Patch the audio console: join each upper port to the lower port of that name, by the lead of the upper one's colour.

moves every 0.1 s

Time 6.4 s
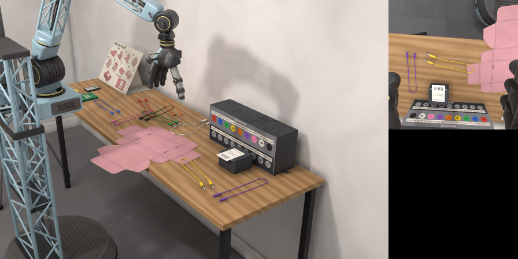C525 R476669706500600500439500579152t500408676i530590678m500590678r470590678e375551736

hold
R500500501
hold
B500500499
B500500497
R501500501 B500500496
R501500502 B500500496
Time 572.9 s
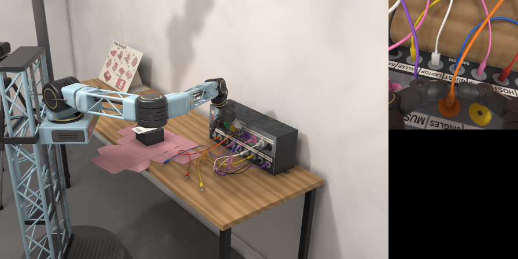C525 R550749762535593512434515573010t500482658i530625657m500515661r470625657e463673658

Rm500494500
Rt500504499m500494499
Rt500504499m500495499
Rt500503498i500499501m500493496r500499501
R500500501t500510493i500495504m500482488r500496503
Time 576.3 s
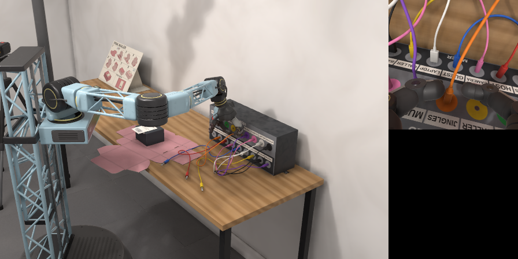C525 R550747763535593512434515573021t500476658i530625657m500521660r470625657e463672658

hold
hold
R499497500
R498494498
R495490495500502500500e496496495
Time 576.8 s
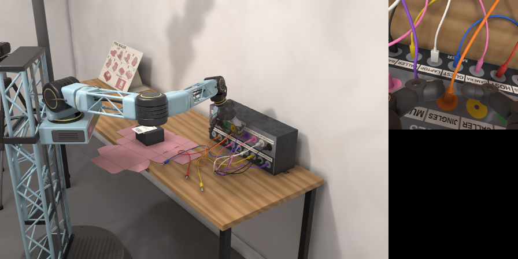C525 R550746763535593512434516573021t500477658i530625657m500521660r470624657e463671658

R491488491500504500500e493495491
R486486485500507500500e490491488
R482486480500510500500e486486484
R478488476500514500500e484487482
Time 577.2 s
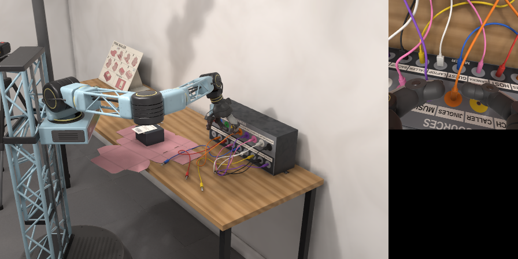C525 R545741758536593510439516578021t500477658i530625657m500521660r470624657e459668653

R477491472500517500500t500499500m500501500e484488483
R479495473500518501500e485491484
R481497475501518502500e487492487
R485500478501518502500e490495490
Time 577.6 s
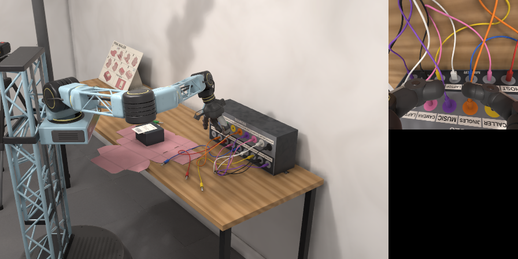C525 R537738747537593502459515590022t500476658i530625657m500522660r470624657e452664646

R487501480501518502500e493497493
R490503482502518502500e494499494
R490504483503518502500e494500494
R491503484503518502500e495500495
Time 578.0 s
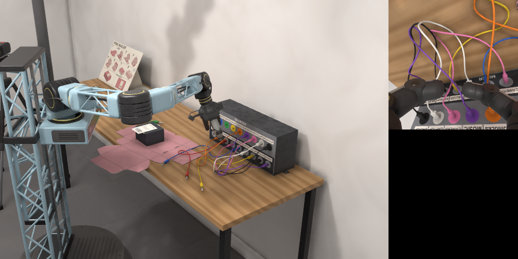C525 R532739739535594495483511598023t500476658i530625657m500522660r470624657e449663642

R491503483502518501500e495501495
R491503483502518501500e495502495
R491504483503518501500e494503494
R491503484503518501500e492503491
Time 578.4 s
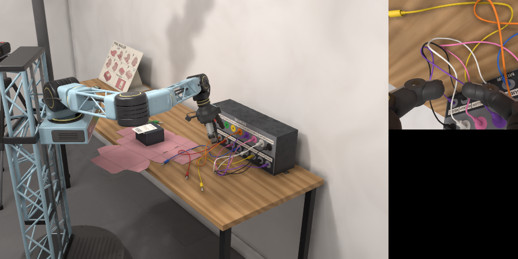C525 R528740732531595490509507599023t500476658i530625657m500522660r470624657e446664639

R491504483503518500500e492503492
R490503483503518500500e491503491
R491503484503518500500e492504492
R491503484503518500500e492502493
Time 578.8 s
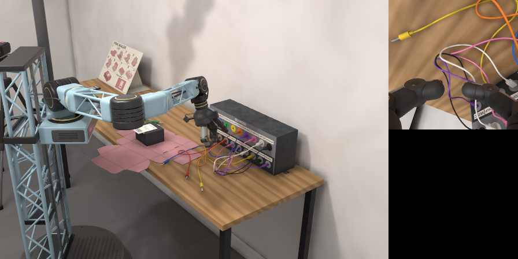C525 R523742724528595487538502593023t500476658i530625657m500522660r470624657e443666636

R491504483503518500500e491503492
R490504483503518500500e491504492
R490504483503518499500e490505491
R491503483502518499500e491505492
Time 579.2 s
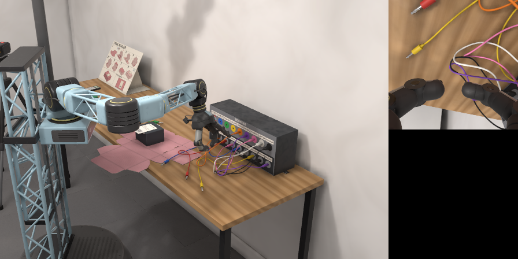C525 R520744717525596485560497580023t500476658i530625657m500522660r470624657e439667632

R491503483502518499500
R492505484502518499500
R491508486502518499500
R492511487501518499500e496508496
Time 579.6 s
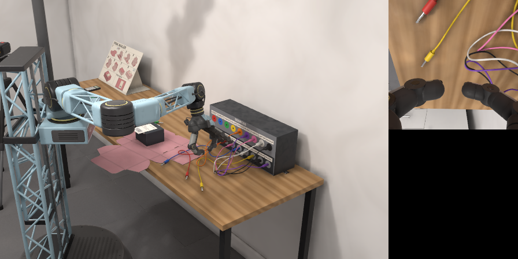C525 R516746710522596482579494561023t500476658i530625657m500522660r470624657e435668629

R493514488501518499500e498510498
R494518490500518500500e501512499
R494520491500518500500e502512500
R494521492500518500500e503513501
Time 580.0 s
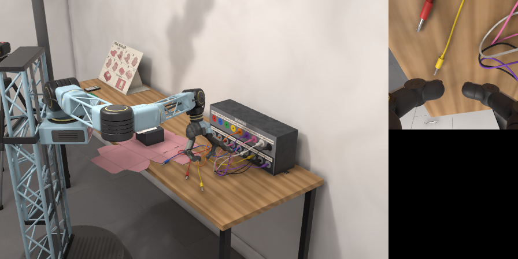C525 R513752706518596478591493542023t500476658i530625657m500522660r470624657e435673628

R494520491500518500500e503511502
R495518493499516500500e502512500
R496515494499513500500
R497510495500509500500
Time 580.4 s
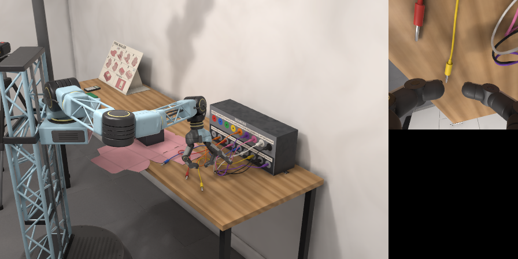C525 R511760702511596474598493516023t500476658i530625657m500522660r470624657e436678628

R498507497500506500500
R499503499500503500500
R500501500
hold
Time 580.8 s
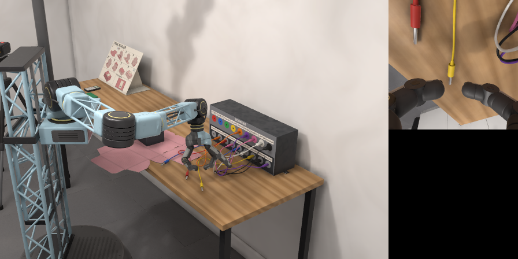C525 R510762702510596473599493511023t500476658i530625657m500522660r470624657e436679628

hold
R500505498500501500500
R501511496500503499500e499508499
R502519494500505499500e499515498
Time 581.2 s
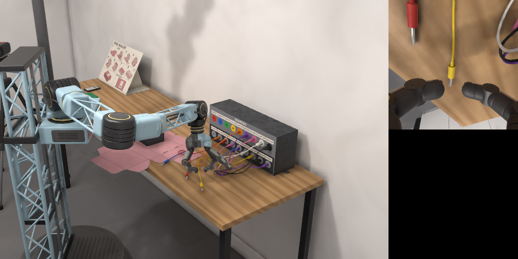C525 R511764701510596473599493509023t500476658i530625657m500522660r470624657e435680628

R502525494500505499500
R501527495500504499500
R500525497e501515499
R500519498e500515501
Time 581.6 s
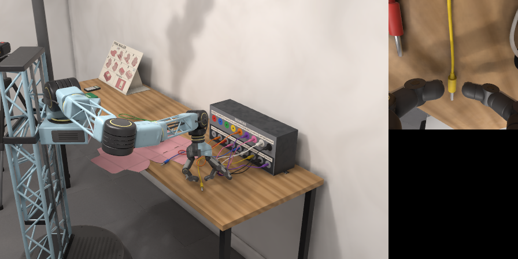C525 R511776699509596473600492503023t500476658i530625657m500522660r470624657e435686628

R500515500
R501509500
R500507500
hold
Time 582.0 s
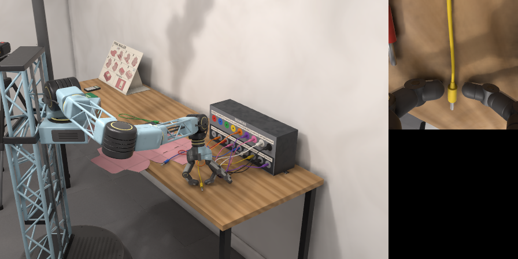C525 R511779699509596473600491503023t500476658i530625657m500522660r470624657e436689628

R500501500
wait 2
Rt500503501m500496500
R500500500t500505501m500495500
R500499500m500495500
R500498500t500504500m500495500
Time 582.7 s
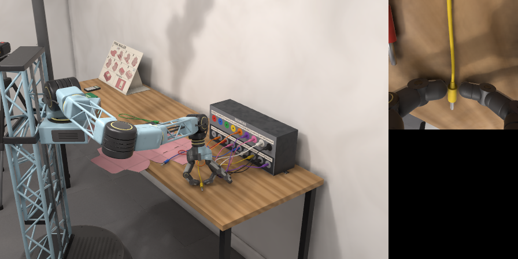C525 R511779699509596473600491503015t500479658i530625657m500518660r470624657e436689628

Rt500504500m500495500
Rm500495500
Rt500504500m500495500
R500501500t500504500m500498500
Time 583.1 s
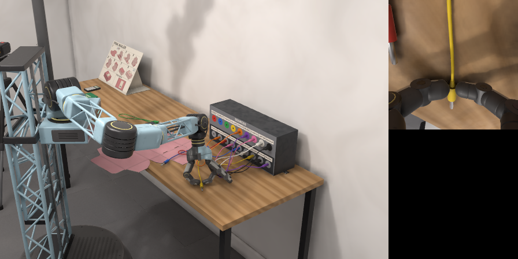C525 R511779699509596473600491503007t500483659i530625657m500513661r470624657e436689628

Rt500503498i500498502m500494497r500498501
Rt500503498i500495504r500496504
Ri500494505m500493497r500494505
Rt500504498i500493505m500492497r500494505
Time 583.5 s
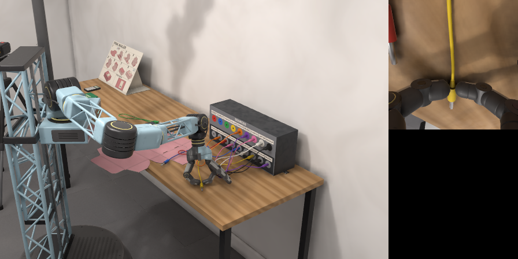C525 R511779699509596473600491503006t500483658i530620660m500513661r470620661e436689628

R500498500i500495504m500492496r500494504
R500495500t500505497i500495504m500491495r500494504
R500491500i500496503m500490495r500494504
R499487500t500506496i500494504m500489494r500494504e499494499
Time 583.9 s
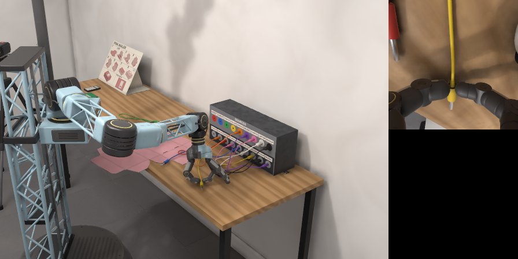C525 R511777699509596473600491503006t500483658i530615664m500513661r470613665e436687628

R500482500i500494504r500495504e498492498
R500478500t500507496i500495504m500488493r500495503e498490498
R500480500i500495503m500487493r500496503e499489499
R500486500t500508495i500494504m500486492r500496502e500494500
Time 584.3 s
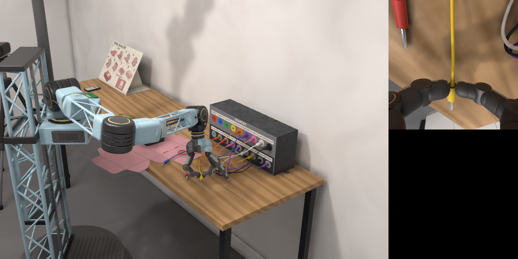C525 R511768698510596473600491504006t500483658i530608669m500512661r470607670e435684628

R500492500i500494503r500496502e500497499
Rt500509495i500495503m500485492r500496502e500499500
Ri500496502m500484491r500496502
Rt500510494i500496502m500484490r500496502
hold
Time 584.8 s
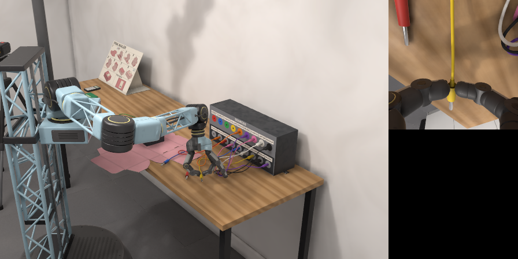C525 R511767698509596473600491503006t500483659i530602673m500512661r470602673e435683627

R499497500500498500500t500511493i500496502m500482489r500496502
R496493500500496500500i500496502r500496502
R493487500500492500500
R490482500500488500500i500497502r500497502
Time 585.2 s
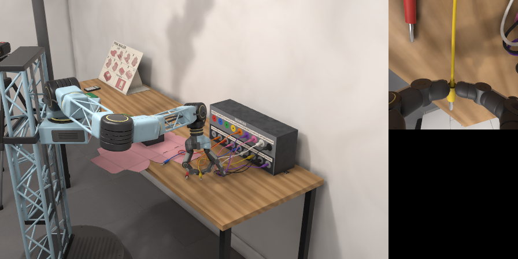C525 R510765699511596473599491509006t500483659i530598675m500512661r470598675e433680626

R488476500500485500500e485483491
R486473500500483500500e481486488
R486473501500482500500
R487474502500482501500
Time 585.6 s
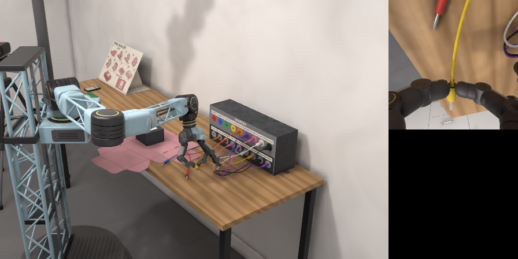C525 R505754699518596476594491532006t500483659i530596676m500512661r470596676e426673622

R488479505500482501500e484486492
R491482507500482501500e486492492
R493487510501482500500
R495490513500482500500
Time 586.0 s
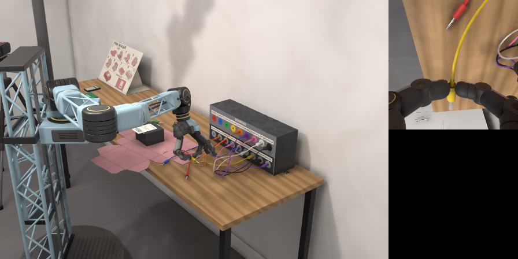C525 R501747701522596481584491553006t500483659i530596676m500512661r470596676e421669619

R495494515500482501500e497496499
R496494516500481501500e498499499
R496494515501481500500e497499500
R497493516501482500500e498499499
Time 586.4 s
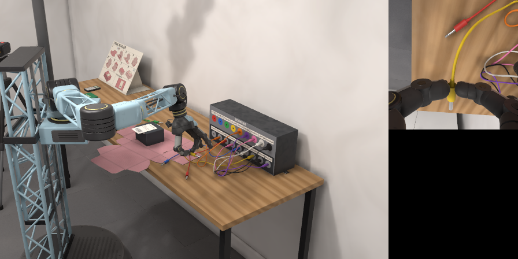C525 R499744708526596488565491576006t500483659i530596676m500512661r470596676e419667619

R496494516500482500500e499501499
R496494516500482500500
R496494515500481500500
R496494515501481500500e498501500
